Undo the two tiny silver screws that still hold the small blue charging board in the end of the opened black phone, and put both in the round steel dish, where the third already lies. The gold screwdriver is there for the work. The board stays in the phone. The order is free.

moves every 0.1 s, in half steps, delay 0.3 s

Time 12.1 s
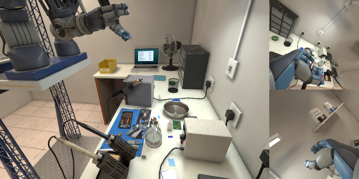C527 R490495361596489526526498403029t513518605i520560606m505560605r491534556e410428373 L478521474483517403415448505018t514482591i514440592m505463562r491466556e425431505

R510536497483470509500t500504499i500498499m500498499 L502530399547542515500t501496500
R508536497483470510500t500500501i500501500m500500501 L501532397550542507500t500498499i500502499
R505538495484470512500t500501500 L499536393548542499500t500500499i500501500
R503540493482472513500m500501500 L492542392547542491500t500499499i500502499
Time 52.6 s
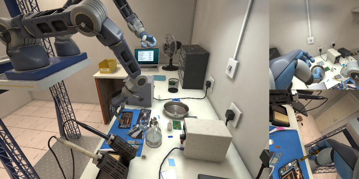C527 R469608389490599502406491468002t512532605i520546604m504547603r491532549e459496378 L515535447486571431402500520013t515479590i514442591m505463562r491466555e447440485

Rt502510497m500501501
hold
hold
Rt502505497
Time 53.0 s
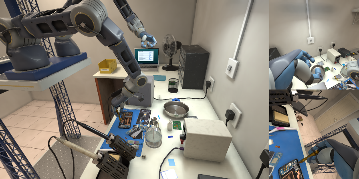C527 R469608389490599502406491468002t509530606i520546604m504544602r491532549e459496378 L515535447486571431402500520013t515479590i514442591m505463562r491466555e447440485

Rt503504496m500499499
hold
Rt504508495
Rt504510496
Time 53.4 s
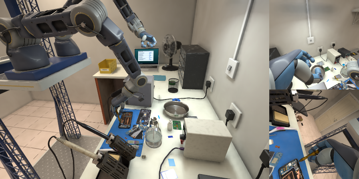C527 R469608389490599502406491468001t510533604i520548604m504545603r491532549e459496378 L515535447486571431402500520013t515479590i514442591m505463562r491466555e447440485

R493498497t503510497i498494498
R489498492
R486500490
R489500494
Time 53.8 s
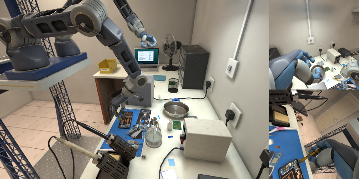C527 R469608388490599502406491468000t512534602i521549605m504545602r491532549e459496378 L515535447486571431402500520013t515479590i514442591m505463562r491466555e447440485

R493500497
R496502499
hold
R498502500
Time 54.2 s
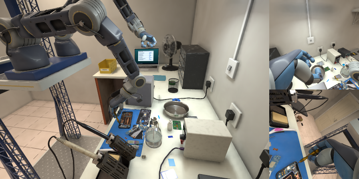C527 R467608387490599502406491468000t512535603i520550605m504545603r491532549e458495377 L515535447486571431402500520013t515479590i514442591m505463562r491466555e447440485

R500502500
R498502500
R498500500
hold
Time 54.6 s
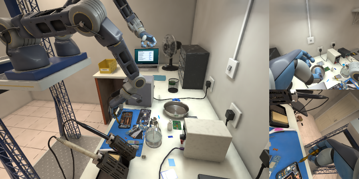C527 R467609387490599503406491468000t512535603i520550605m504545603r491532549e458496377 L515535447486571431402500520013t515479590i514442591m505463562r491466555e447440485

hold
R498494500
R498492498
R489494494
R482496488
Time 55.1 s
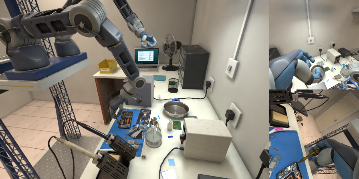C527 R467609387490599502406491468000t512535603i520550605m504545603r491532549e458496377 L515535447486571431402500520013t515479590i514442591m505463562r491466555e447440485

R486498490
R493498495
hold
hold
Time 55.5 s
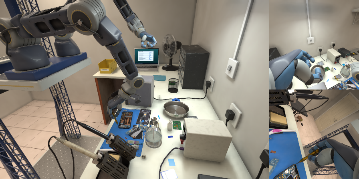C527 R465608385490599502406491468000t512535603i520550605m504545603r491532549e458494375 L515535447486571431402500520013t515479590i514442591m505463562r491466555e447440485

hold
R505498503
R511498505
R511498505
R508498503
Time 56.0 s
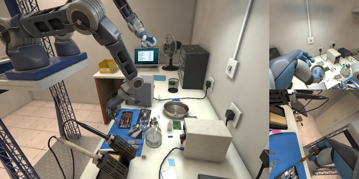C527 R465608385490599502406491468000t512535603i520550605m504545603r491532549e458494375 L515535447486571431402500520013t515479590i514442591m505463562r491466555e447440485

R505500503
R500502502
hold
hold
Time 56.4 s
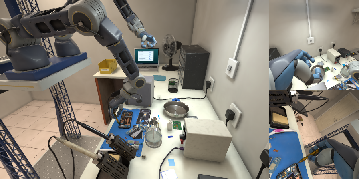C527 R467608386490599502406491468000t512535603i520550605m504545603r491532549e458495376 L515535447486571431402500520013t515479590i514442591m505463562r491466555e447440485

hold
R496496501
R494496499
R494498499
R496500499
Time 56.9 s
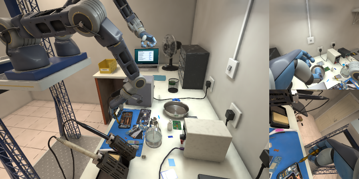C527 R467609386490599502406491468000t512535603i520550605m504545603r491532549e458496376 L515535447486571431402500520013t515479590i514442591m505463562r491466555e447440485

R498502500
R498504500
hold
hold
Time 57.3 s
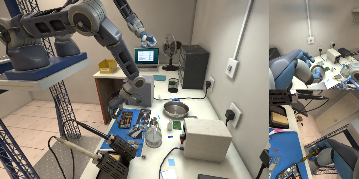C527 R467609386490599502406491468000t512535603i520550605m504545603r491532549e458495376 L515535447486571431402500520013t515479590i514442591m505463562r491466555e447440485

hold
hold
R498500500
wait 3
R500498502
R503498504500500498500
R503498508497500496500
R503498508497500496500
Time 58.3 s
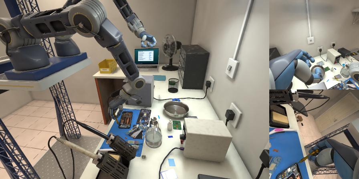C527 R466610386490599502406491468000t512535603i520550605m504545603r491532549e458496376 L515535447486571431402500520013t515479590i514442591m505463562r491466555e447440485

R503498508497500496500
R505498509497500496500
R505498509497500496500
R505498507497500496500
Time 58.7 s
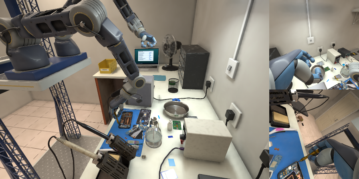C527 R468609387492600501405493468000t512535603i520550605m504545602r491532549e459495378 L515535447486571431402500520013t515479590i514442591m505463562r491466555e447440485

R503500504497500496500
R500500502
hold
hold
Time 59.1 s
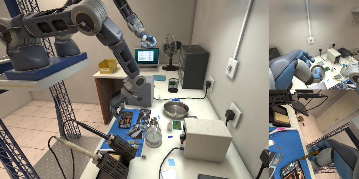C527 R469609389494600499405494468000t513535603i520550605m504545602r491532549e459495379 L515535447486571431402500520013t515479590i514442591m505463562r491466555e447440485

R498500502500484500500
R496500503500464500500
R496500503500444500500
R496500503500428498500
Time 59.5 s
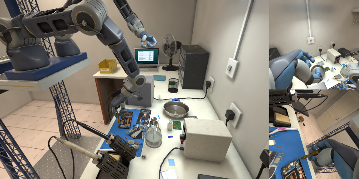C527 R469609389495600498407495464000t513535603i520550605m504545602r491532549e459495381 L515535447486571431402500520013t515479590i514442591m505463562r491466555e447440485

R496500503500414498500
R496500501500404500500
R496500501500400500500
R494500503500400500500
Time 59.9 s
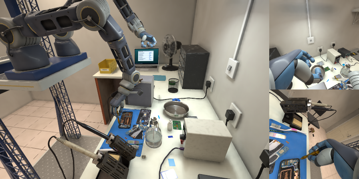C527 R469609389497600496430495429000t513535603i520550605m504545602r491532549e460492387 L515535447486571431402500520013t515479590i514442591m505463562r491466555e447440485

R494500503500404500500
R494500501500406500500e498490539
R496500499500406498500
R495500497500406498500e503506490
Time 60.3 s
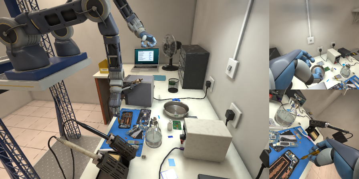C527 R468609389500600494506494400000t514534603i520550605m504544602r491532549e460485404 L515535447486571431402500520013t515479590i514442591m505463562r491466555e447440485

R496500499500404500500
R495500497502402500500
R498500498502400500500
R499500496502400498500
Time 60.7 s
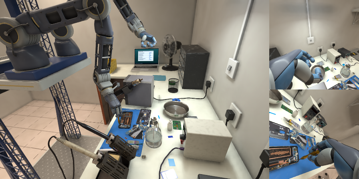C527 R468609389503600495570494428000t513534603i520550605m504544602r491532549e461485404 L515535447486571431402500520013t515479590i514442591m505463562r491466555e447440485

R499500496502400498500
R497500494502402500500
R499500494500402498500
R501500494500400498500
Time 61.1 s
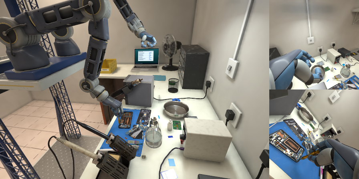C527 R468609389505600499599495486000t513535603i520550605m504544602r491532549e461486397 L515535447486571431402500520013t515479590i514442591m505463562r491466555e447440485

R503500495500400500500e497504480
R503500495500400500500
R503500495500400500500e503514508
R503500495500400500500e508524525
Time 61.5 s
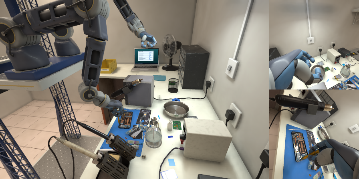C527 R468609388504600503577495564000t513535603i520550605m504545602r491532549e460487387 L515535447486571431402500520013t515479590i514442591m505463562r491466555e447440485

R504500499500400500500
R504500499500402500500
R504500499500402500500
R502500502500402500500e509538559
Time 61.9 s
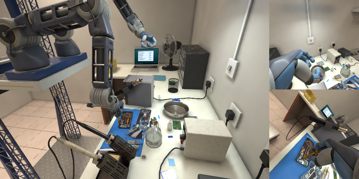C527 R468609388501600505522495597000t513535603i520550605m504545602r491532549e460489390 L515535447486571431402500520013t515479590i514442591m505463562r491466555e447440485

R503500504500410500500
R503500504500422500500
R503500504502440500500
R503500504502458500500
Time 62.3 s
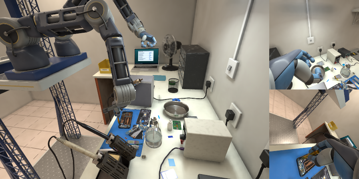C527 R469609388497600504445495583000t513535603i520550605m504545602r491532549e462497403 L515535447486571431402500520013t515479590i514442591m505463562r491466555e447440485

R503500504500476500500
hold
R498500500500498498500
R498500500
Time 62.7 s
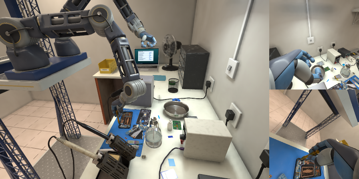C527 R469609388495600503421494561000t513535603i520550605m504545602r491532549e462499409 L515535447486571431402500520013t515479590i514442591m505463562r491466555e447440485

hold
hold
R498498500
R498496500
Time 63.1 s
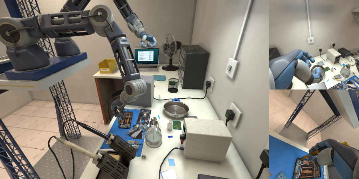C527 R469609388496600503420495559000t513535603i520550605m504545602r491532549e462499410 L515535447486571431402500520013t515479590i514442591m505463562r491466555e447440485

R498494500
R498492500500502500500
R498494500500516500500
R498496498500534500500
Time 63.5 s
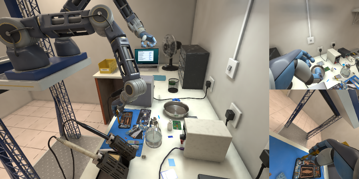C527 R469609388496600503420495559000t513535603i520550605m504545602r491532549e462499410 L515535447486571431402500520013t515479590i514442591m505463562r491466555e447440485

R498498498500560500500
R498498498502580500500
R496498499502598500500
R494498499500610498500
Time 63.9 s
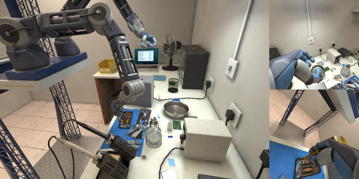C527 R469608388497600504438495578000t513535603i520550605m504545602r491532549e462497405 L515535447486571431402500520013t515479590i514442591m505463562r491466555e447440485

R494498499500614500500e490466445
R496498501500614500500
R496498501500612500500
R494498501500610498500e492482475
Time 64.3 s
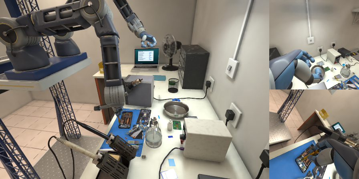C527 R468608388500600505512495599000t513535603i520550605m504545602r491532549e461490392 L515535447486571431402500520013t515479590i514442591m505463562r491466555e447440485

R496498503500608498500
R496498503500606500500e502498516
R498498500500606500500
R498498502498604498500e508506553
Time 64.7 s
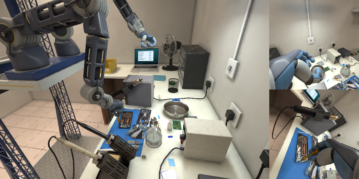C527 R468608389504600503581494558000t513535603i520550605m504545602r491532549e459485386 L515535447486571431402500520013t515479590i514442591m505463562r491466555e447440485

R498498502498604498500e508504572
R500498502498602498500
R502498502500600500500
R503498504500598500500
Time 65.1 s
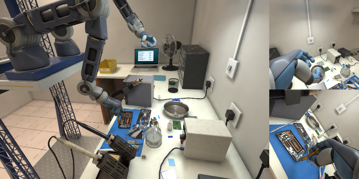C527 R467608389505600499598495483000t513535603i520550605m504545602r491532549e460486396 L515535447486571431402500520013t515479590i514442591m505463562r491466555e447440485

R505498503498594498500
R505498503498592498500e496492541
R505498505500590500500e500498486
R505498503500590500500e504510429
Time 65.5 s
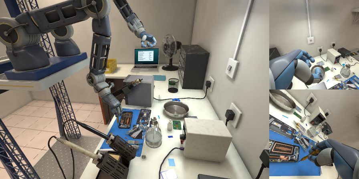C527 R467608389503600496562495422000t513535603i520550605m504545602r491532549e460483407 L515535447486571431402500520013t515479590i514442591m505463562r491466555e447440485

R504498499500600500500e504522417
R502500498500610500500 L498498498
R502500500500614500500e501536435
R500500500500614500500
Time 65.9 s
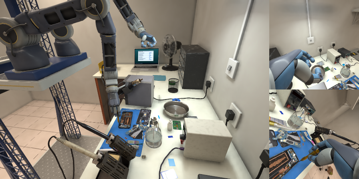C527 R468608389501600495506495400000t513535603i520550605m504545602r491532549e460484402 L515535447486571431402500520013t515479590i514442591m505463562r491466555e447440485

R500498498502604500500 L496498501
R500498498502586502500
R500498498500566502500
R500498498500548500500 L498498500
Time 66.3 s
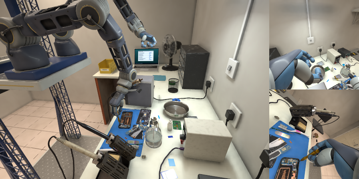C527 R469608389497600496424495436000t513535603i520550605m504545602r491532549e460492384 L515535447486571431402500520013t515479590i514442591m505463562r491466555e447440485

R498498500500526500500
hold
hold
hold
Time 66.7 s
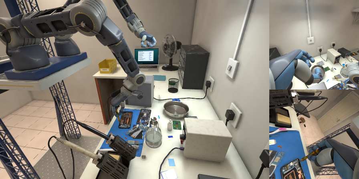C527 R469608389495600498406495467000t513535603i520550605m504545602r491532549e459495378 L515535447486571431402500520013t515479590i514442591m505463562r491466555e447439485

R498498498494500503500
R498498500489500508500
R500500502489500510500
R500500500491500507500
R498500500
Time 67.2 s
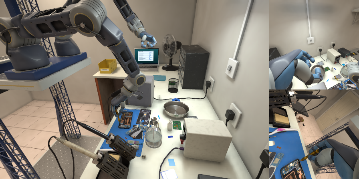C527 R469608389494600497405493469000t513535603i520550605m504545602r491532549e459496378 L515535447486571431402500520013t515479590i514442591m505463562r491466555e447440485

R498500500
hold
hold
hold
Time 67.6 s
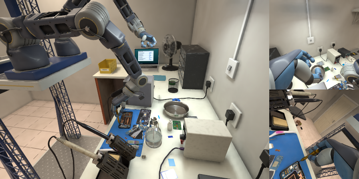C527 R469608389488599490406486469000t513535603i520550605m504545602r491532549e460499381 L515535447486571431402500520013t515479590i514442591m505463562r491466555e447440485

R496500501
hold
R496502501
R498502500
R498502498
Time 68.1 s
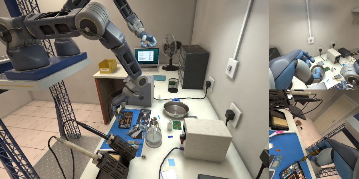C527 R469609389489599490406486469000t513535603i520550605m504545602r491532549e460499381 L515535447486571431402500520013t515479590i514442591m505463562r491466555e447440485

R498504500
hold
R498502500
hold
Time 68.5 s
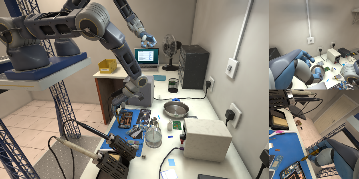C527 R469609389489599490406486469000t513535602i520550605m504545602r491532549e460499381 L515535447486571431402500520013t515479590i514442591m505463562r491466555e447440485

hold
R498502500500484500500
R496502501500464500500
R494502503500444500500
R494502503500426500500
R494502503500412500500
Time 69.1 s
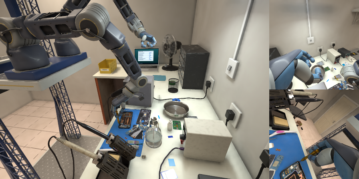C527 R469609389489599489409486462000t513535602i520550605m504545602r491532549e461499384 L515535447486571431402500520013t515479590i514442591m505463562r491466555e447440485

R494502501500404500500
R494502501500400498500
R494500501500398498500
R494500501500398500500e496482557
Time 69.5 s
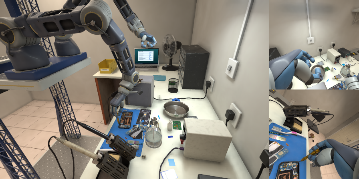C527 R468610389496599485444485419000t513536602i520550605m504545602r491532549e462492396 L515535447486571431402500520013t515479590i514442591m505463562r491466555e447440485

R494502499500400502500
R494500499500402500500e500500516 L498498498
R494500499500404500500
R494502499500404500500
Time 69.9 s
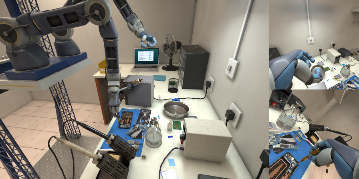C527 R468610388508599486514485402000t513536602i520550605m504545602r491532549e461488408 L515535447486571431402500520013t515479590i514442591m505463562r491466555e447440485

R496502499502400500500
R495502497502400500500
R495502497502400500500
R497502496500400500500
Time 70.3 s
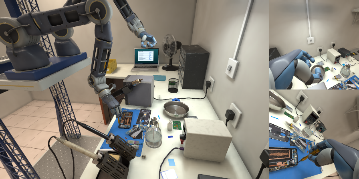C527 R468610388515599494576485436000t513536602i520550605m504545602r491532549e462490405 L515535447486571431402500520013t515479590i514442591m505463562r491466555e447440485

R497502496500400500500 L498498500
R499502496500398500500
R499502496500398500500
R499502496500400500500e502522498
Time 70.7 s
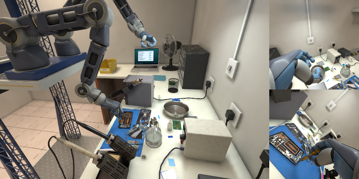C527 R468610388514599506599485505000t513536602i520550605m504545602r491532549e462494398 L515535447486571431402500520013t515479590i514442591m505463562r491466555e447440485

R500502498500400502500
R502502500500400502500e503530520
R502502498500400500500
R502500500500398500500
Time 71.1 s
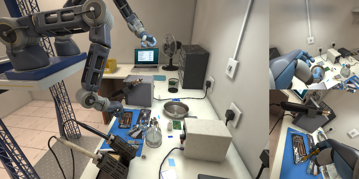C527 R468610388507599514569485571000t513536602i520550605m504545602r491532549e462497397 L515535447486571431402500520013t515479590i514442591m505463562r491466555e447440485

R502502502500398500500e502538540 Le502500500
R502502502500400500500
R503502504500402500500
R503502504500412498500
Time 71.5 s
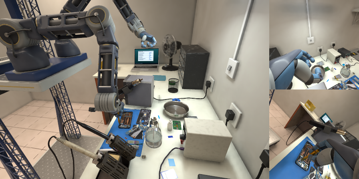C527 R469609388495599515503485599000t513536602i520550605m504545602r491532549e463504403 L515535447486571431402500520013t515479590i514442591m505463562r491466555e447440485

R503500504500424498500
R500502502498440500500e492522546
R501502504498456500500
R498502502500476500500
